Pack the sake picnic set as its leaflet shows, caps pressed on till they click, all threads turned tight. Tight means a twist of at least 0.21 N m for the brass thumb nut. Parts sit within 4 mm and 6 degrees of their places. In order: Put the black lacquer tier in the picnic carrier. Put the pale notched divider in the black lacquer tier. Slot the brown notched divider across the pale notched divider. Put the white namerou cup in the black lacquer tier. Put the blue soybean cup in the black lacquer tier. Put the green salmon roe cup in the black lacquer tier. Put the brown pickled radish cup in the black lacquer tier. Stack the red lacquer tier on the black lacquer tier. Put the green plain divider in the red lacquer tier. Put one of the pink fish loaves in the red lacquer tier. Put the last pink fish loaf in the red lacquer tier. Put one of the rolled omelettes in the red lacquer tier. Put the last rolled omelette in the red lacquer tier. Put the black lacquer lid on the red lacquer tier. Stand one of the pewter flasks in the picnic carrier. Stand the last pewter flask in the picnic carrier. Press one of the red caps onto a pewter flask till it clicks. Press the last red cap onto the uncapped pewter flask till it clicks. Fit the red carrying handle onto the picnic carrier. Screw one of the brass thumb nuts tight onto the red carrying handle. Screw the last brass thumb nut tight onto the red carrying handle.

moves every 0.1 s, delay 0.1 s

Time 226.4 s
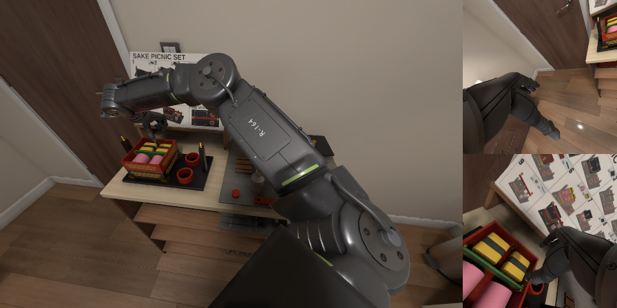C542 R427587375509600501514498599037t513506604i512574605m505537560r492533554l482533548e493530330 L372544242500600500568500426080t513510603i518411604m503410605r489410602l476412586e406518154 E458543

R502466500r500500501l500500501e496481488
R502474499r500500501l500500501e496487491
R502484500e497493494
hold
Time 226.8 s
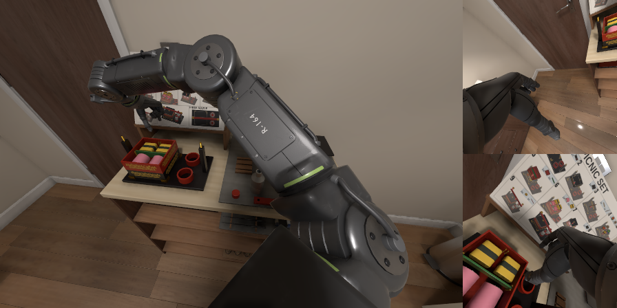C542 R427575375509600500514498599036t512506604i512573605m505536562r492533555l482533550e492522326 L372544243500600500568500426080t513510603i518411604m503410605r489410602l476412586e406518155 E458543

hold
hold
hold
R502496500500495500500t500505500i500493500
R501494500500489501500t500511500i500488500
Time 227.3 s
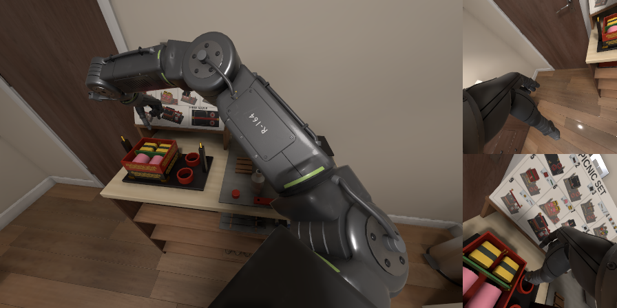C542 R427575375510600500514498599036t512506604i512573605m505536562r492533555l482533550e492522325 L372544243500600500568500426080t513510603i518411604m503410605r489410602l476412586e406518154 E458543

R500495500499483501500t500511500i500487500
R499499499499479501500t500511500i500488500
R497503499499476501500t500509500i500496500
R495506498498475502500t500502500i500496500
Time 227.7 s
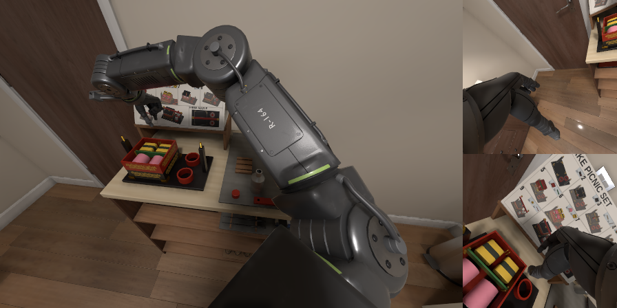C542 R427574375509600502494499600016t513519605i512558605m505536562r492533555l482533550e496520327 L372544243500600500568500426080t513510603i518411604m503410605r489410602l476412586e406518154 E458543

R493509497498475502500t500503500i500497500
R491513495498476502500t500502499
R490515494499476502500t501508498i501493498m500500498r500501498l500500499e510514513
R488517494499476502500t500501500i500499500m500500501r500501500l500501500
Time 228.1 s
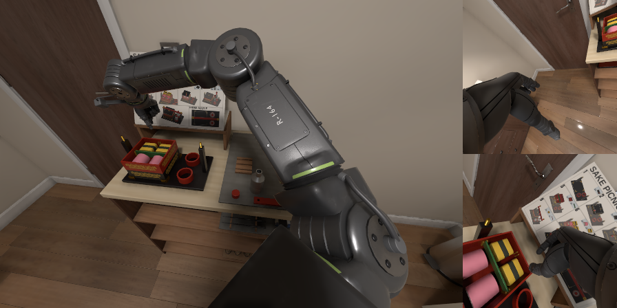C542 R424577374507600502466501594010t513523604i513555605m505536562r492533555l482533550e502521331 L372544243500600500568500426080t513510603i518411604m503410605r489410602l476412586e406518154 E458543

R487518493499475502500t500503499i500496499m500501500
R486519493499475502500t499498501i499502501m500500501r500500501l500500501
R485519492499475502500t500502500i500498500
R485519492498475502500t500498501i500502501
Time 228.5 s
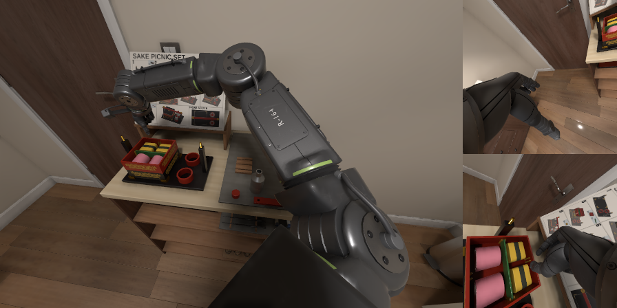C542 R419583371505600503440501580007t513525604i513553605m505537562r492534555l482533550e504526335 L372544243500600500568500426080t513510603i518411604m503410605r489410602l476412586e406518154 E458543

R485517492498475502500
R487515493498476502500
R488513494499476502500
R490511494499476502500e496518504
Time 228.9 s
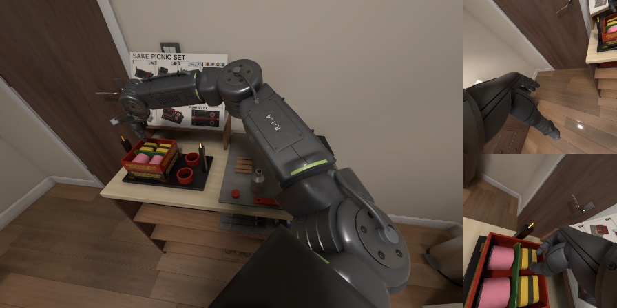C542 R413589369503600502419502559008t513524604i513554606m505536562r492534555l482533550e504533337 L372544243500600500568500426080t513510603i518411604m503410605r489410602l476412586e406518154 E458543

R492508495499475502500
R494506495499476502500
R496504497499477501500
R498504498499480501500
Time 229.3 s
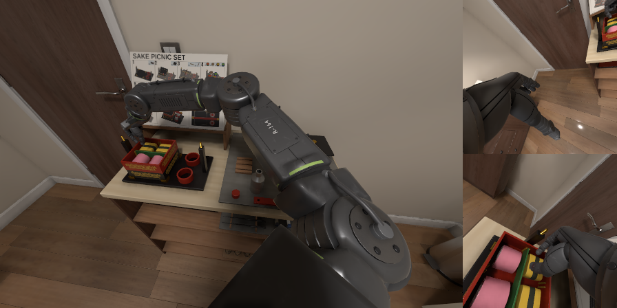C542 R410592367501600501406501534009t513524604i513554606m505536562r492534555l482533550e503539339 L372544242500600500568500426080t513510603i518411604m503410605r489410602l476412586e406518154 E458543

R499506498499485501500
R500509499499490501500
R501507499500494501500
hold
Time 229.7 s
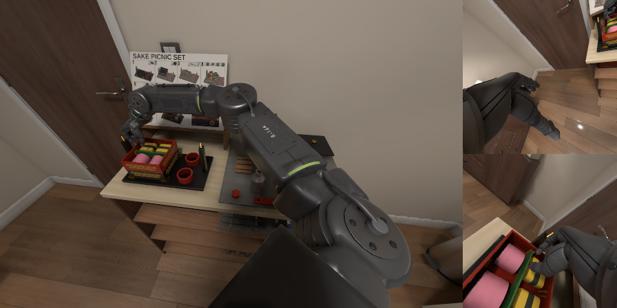C542 R409595367500600500402500517009t513524604i513554606m505536562r492534555l482533550e502545340 L372544242500600500568500426080t513510603i518411604m503410605r489410602l476412586e406518154 E458543

hold
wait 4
R501501500
R502502502
R502504503
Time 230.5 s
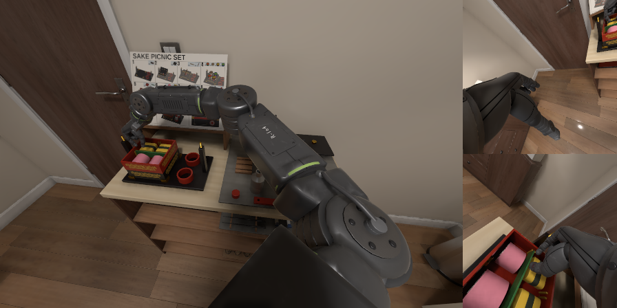C542 R409595367500600500401500516009t513524604i513554606m505536562r492534555l482533550e502546340 L372544242500600500568500426080t513510603i518411604m503410605r489410602l476412586e406518154 E458543

R502504504
R502505504
R502505504
R502505504
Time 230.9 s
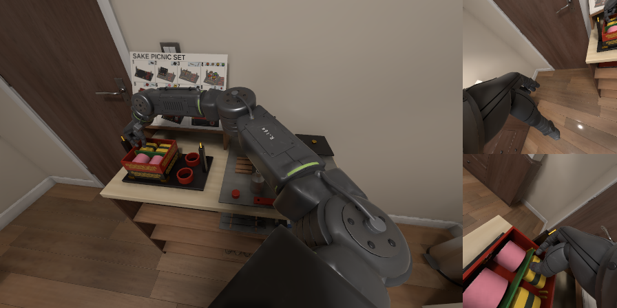C542 R409597368500600500401500516009t513524604i513554606m505536562r492534555l482533550e502547340 L372544242500600500568500426080t513510603i518411604m503410605r489410602l476412586e406518154 E458543

R502505504
R502505502
R502506501
R502506500500501500500
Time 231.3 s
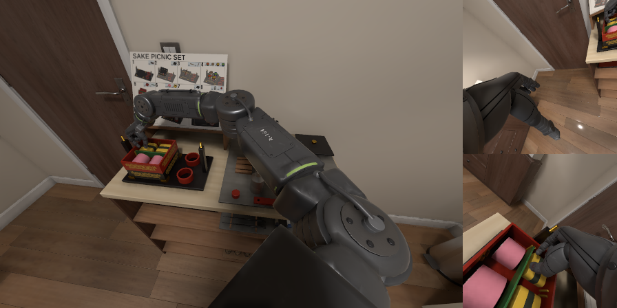C542 R409599369500600500401500516009t513524604i513554606m505536562r492534555l482533550e501549340 L372544242500600500568500426080t513510603i518411604m503410605r489410602l476412586e406518154 E458543

R502505500
R501505500
R501504500
R501503499
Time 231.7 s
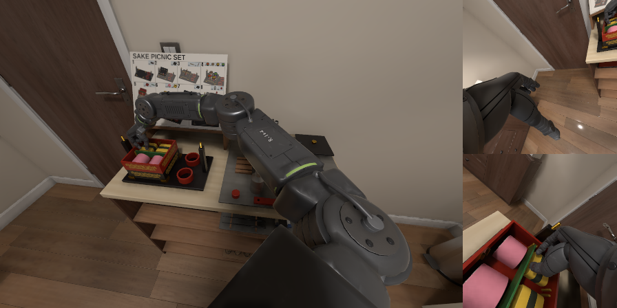C542 R409601369500600500401500516009t513524604i513554606m505536562r492534555l482533550e501550340 L372544242500600500568500426080t513510603i518411604m503410605r489410602l476412586e406518154 E458543

hold
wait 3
R502500500
hold
R502501500
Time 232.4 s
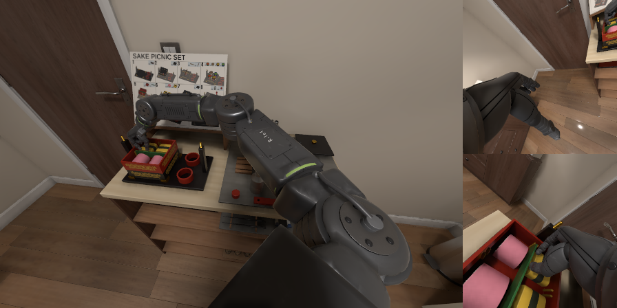C542 R409602369500600500401500516009t513524604i513554606m505536562r492534555l482533550e501551340 L372544242500600500568500426080t513510603i518411604m503410605r489410602l476412586e406518154 E458543

R501501499
R501502499
hold
R501501500
R501501501i499501500
R501501502
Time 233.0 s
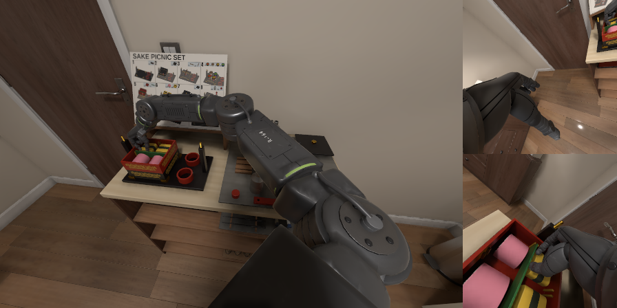C542 R409602370500600500401500516009t513524605i513554605m505536562r492534555l482533550e501551340 L371544243500600500568500426080t513510603i518411604m503410605r489410602l476412586e406518154 E458543

R501501503i499502500
hold
R501500503
Rt500501500
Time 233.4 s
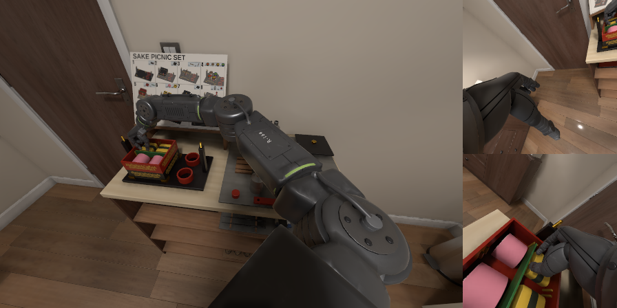C542 R409603370500600500401500516009t513524604i513554605m505536562r492534555l482533550e501551340 L371544243500600500568500426080t513510603i518411604m503410605r489410602l476412586e406518155 E458543

hold
R501501500
Rt499500500
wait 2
R501492499
R501485497
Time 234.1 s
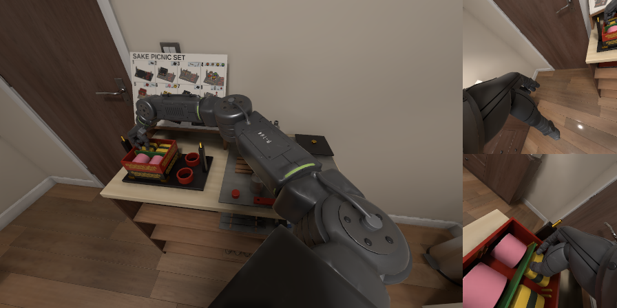C542 R409602371500600500401500516008t513524604i513555605m505536562r492534555l482533550e500551339 L371544243500600500568500426080t513510603i518411604m503410605r489410602l476412586e406518155 E458543

R501480493i500501500
R501482490i500499500
R501488491
hold
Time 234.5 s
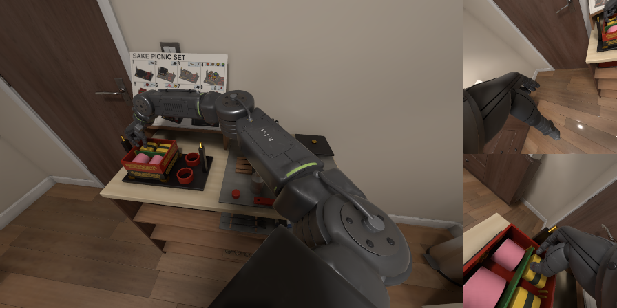C542 R409598369500600500401500516009t512524604i513555605m505536562r492534555l482533550e501549339 L372544242500600500568500426080t513510603i518411604m503410605r489410602l476412586e406518154 E458543

hold
hold
hold
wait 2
R502486500
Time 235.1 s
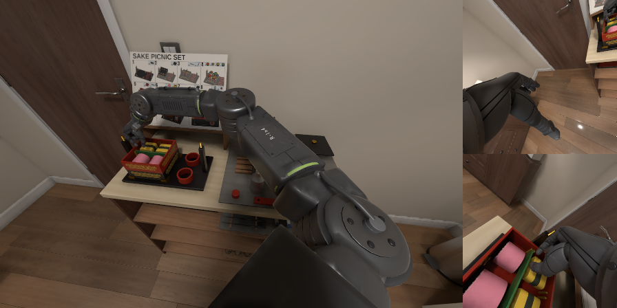C542 R409596368500600500401500516008t512524604i513554605m505536562r492534555l482533550e502548340 L372544242500600500568500426080t513510603i518411604m503410605r489410602l476412586e406518154 E458543

R502472500
R502461500
R502460499
R501465499
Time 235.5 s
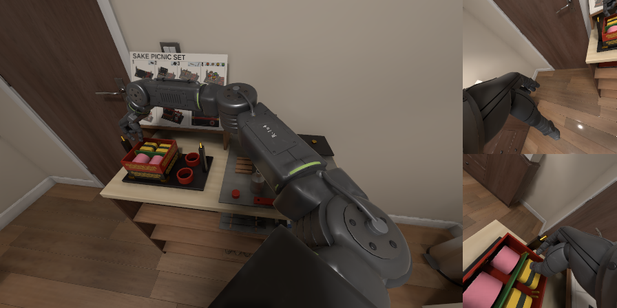C542 R409588368500600500401500516008t512524604i513554605m505536562r492534555l482533550e502545339 L372544242500600500568500426080t513510603i518411604m503410605r489410602l476412586e406518154 E458543

R501472499e495487495
R501482500e495491496
Re497495497
hold
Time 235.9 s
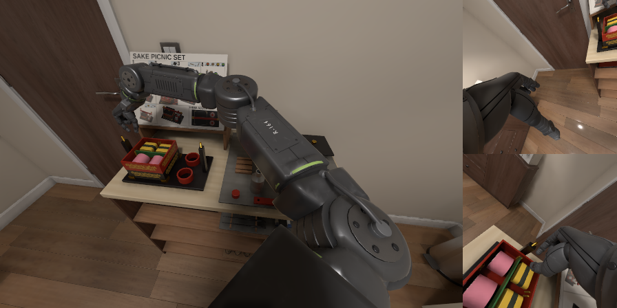C542 R409579368500600500401500516008t512524604i513554605m505536562r492534555l482533550e501540338 L372544243500600500568500426080t513510603i518411604m503410605r489410602l476412586e406518154 E458543

hold
hold
B501501499
B505506491
B513515475
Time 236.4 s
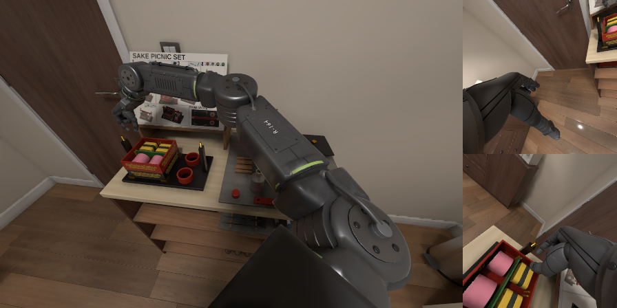C542 R409578368500600500401500516008t512524604i513554605m505536562r492534555l482533550e501539338 L372543242500600500568500426080t513510603i518411604m503410605r489410602l476412586e406518154 E458543

B523525458
B531533444
B536538435
B538540432
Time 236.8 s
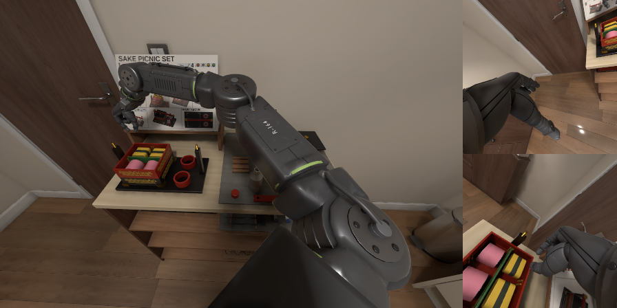C542 R408578368500600500401500516008t512524604i513554605m505536562r492534555l482533550e500540338 L371543243500600500568500426080t513510603i518411604m503410605r489410602l476412586e401518157 E458543

B537539434
B532534442
B525526455
B515516472
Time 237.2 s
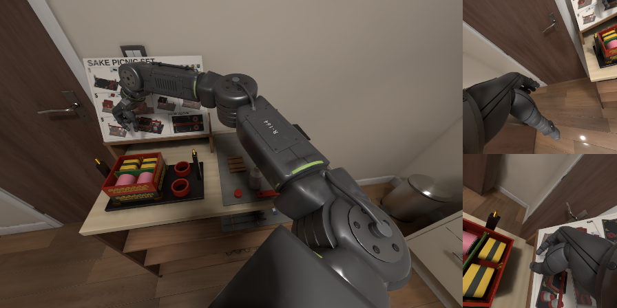C542 R409579368500600500401500517008t512524604i513554605m505536562r492534555l482533550e502539338 L372544243500600500568499426080t513510603i518411604m503410605r489410602l476412586e407518155 E458543

B506507489
hold
hold
hold
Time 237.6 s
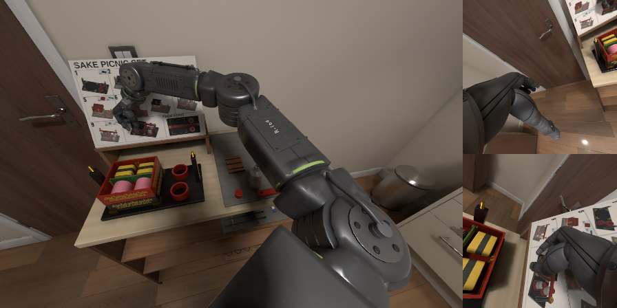C542 R409578368500600500401500516008t512524604i513554605m505536562r492534555l482533550e502539338 L372543242500600500568500426080t513510603i518411604m503410605r489410602l476412586e407518154 E458543

hold
hold
hold
R503498499
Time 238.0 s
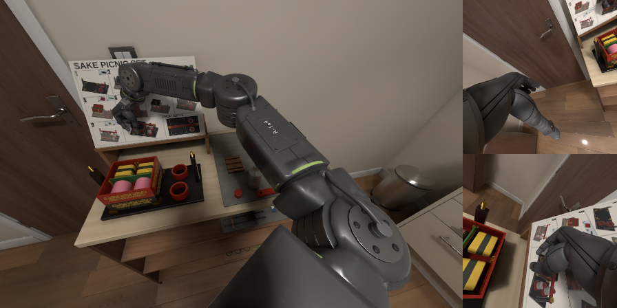C542 R409579368500600500401500516008t512524604i513554605m505536562r492534555l482533550e501539338 L371544243500600500568500426080t513510603i518411604m503410605r489410602l476412586e407518154 E458543

hold
hold
hold
R518496504500503500500t500496500i500504500
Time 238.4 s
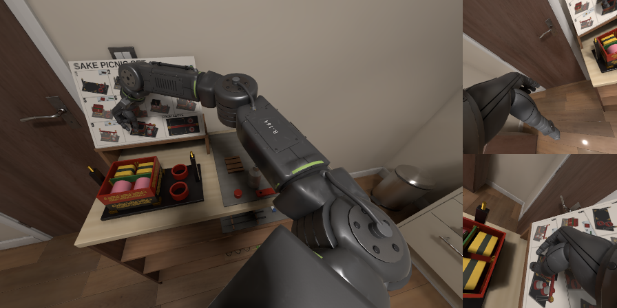C542 R409578368500600500401500516008t512524604i513554605m505536562r492534555l482533550e501539338 L372543242500600500568500426080t513510603i518411604m503410605r489410602l476412586e406518154 E458543

R536493508500506500500t500493500i500507500
R555493513500510500500
R565496516500513500500e563491515
R570499517500514500500e566492511
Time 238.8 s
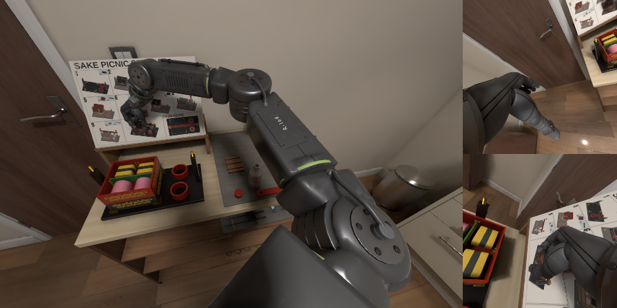C542 R420577371500600501403500524018t512518604i513560605m505536562r492534555l482533550e517537343 L372543242500600500568500426080t513510603i518411604m503410605r489410602l476412586e406518154 E458543

R571501518499514500500e566495506
R572503518499513500500e564500503
R572504519499513499500e561503499
R571505519499512499500
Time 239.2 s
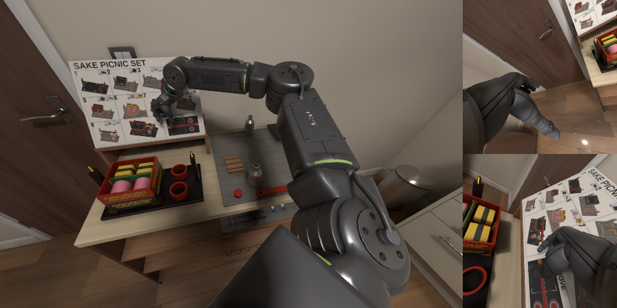C542 R440577376499600501407499538019t512517604i513561605m505536562r492534555l482533550e534535344 L371543243500600500568500426080t513510603i518411604m503410605r489410602l476412586e406518154 E458543

R571506520499512499500
R570507521499512499500
R570508522500513499500
R570510522500513499500
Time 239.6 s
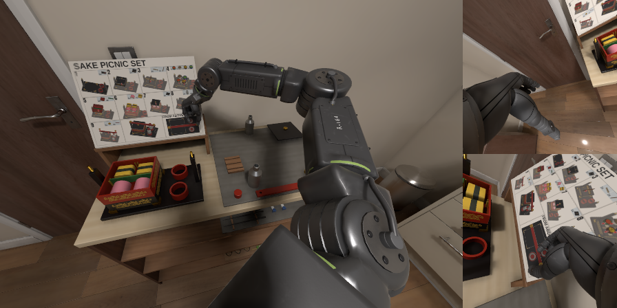C542 R464579383499600500414499550019t512517604i513561605m505536562r492534555l482533550e553539343 L371543243500600500568500426080t513510603i518411604m503410605r489410602l476412586e406518154 E458543

R570511522500513499500
R569512523500514499500e540515483
R568512525500514499500
R567512526500514500500
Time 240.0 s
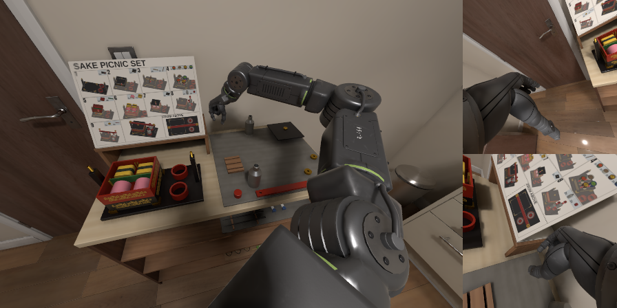C542 R487583391500600500422500563019t512517604i513561605m505536562r492534555l482533550e569545338 L371543243500600500568500426080t513510603i518411604m503410605r489410602l476412586e406518154 E458543

R566513527500514500500
R566515527500514500500
R565515528500514499500
R565515528500514499500
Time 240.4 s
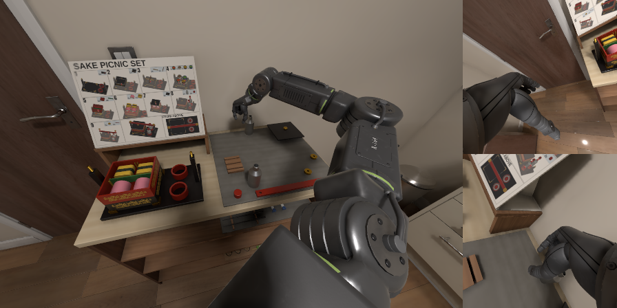C542 R512588402499600500435499576019t512517604i513561605m505536562r492534555l482533550e581552331 L371543243500600500568500426080t513510603i518411604m503410605r489410602l476412586e406518155 E458543

R564515529500515499500
R564515529500515499500
R564515530500515499500
R563516530501515499500
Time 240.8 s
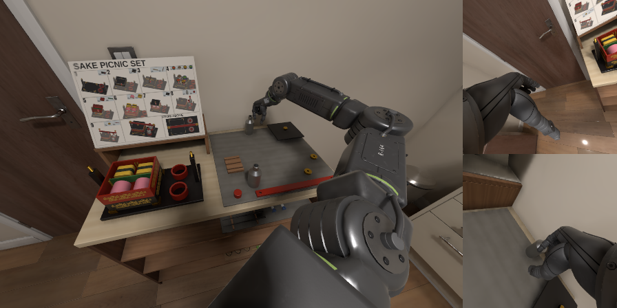C542 R531593410499600499447500585019t512517604i513561605m505536562r492534555l482533550e583554329 L371543243500600500568500426080t513510603i518411604m503410605r489410602l476412586e406518155 E458543

R563517530501515499500
R563517530501516499500
R562518529501516500500
R557518527501515500500
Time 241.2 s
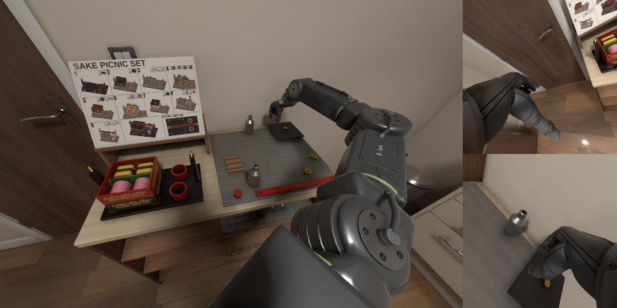C542 R552599421500600499463501593019t512517604i513561605m505536562r492534555l482533550e583555329 L371543243500600500568500426080t513510603i518411604m503410605r489410602l476412586e406518155 E458543

R549520524501512499500e477497516
R534522517e477500515
R520522510e482502512
R508516504
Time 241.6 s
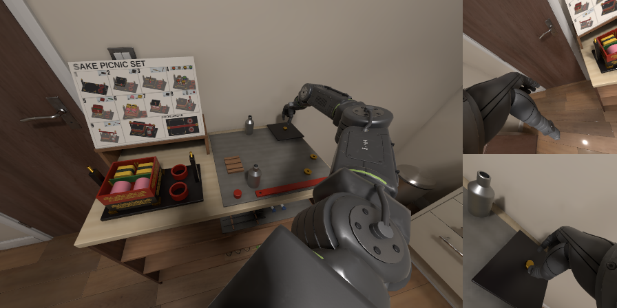C542 R569606429499600499477501597019t512517604i513561605m505536562r492534555l482533550e577555334 L371544243500600500568500426080t513510603i518411604m503410605r489410602l476412586e405518154 E458543

R503507501501501499500
hold
hold
hold
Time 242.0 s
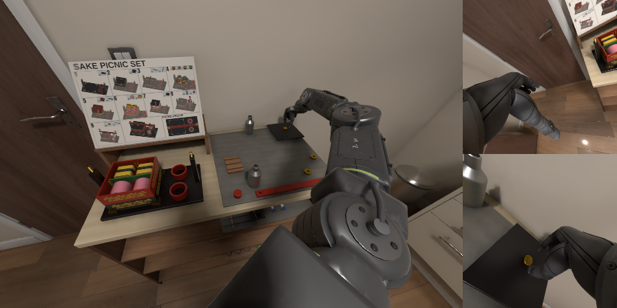C542 R571610431500600500478500597019t512517604i513561605m505536562r492534555l482533550e574555335 L371544243500600500568500426080t513510603i518411604m503410605r489410602l476412586e406518154 E458543

hold
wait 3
R498498498
R497498497
hold
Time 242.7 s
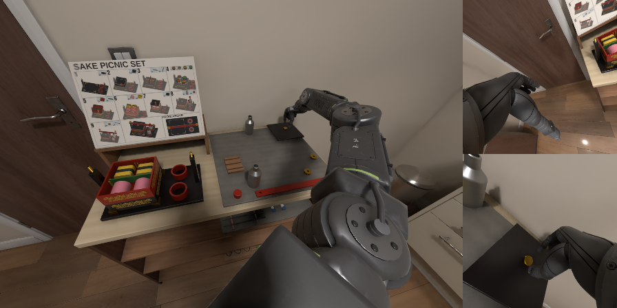C542 R571610430501600500478500598019t512517604i513561605m505536562r492534555l482533550e575555335 L371544243500600500568500426080t513510603i518411604m503410605r489410602l476412586e406518154 E458543

R499499498
hold
hold
hold
R501507499
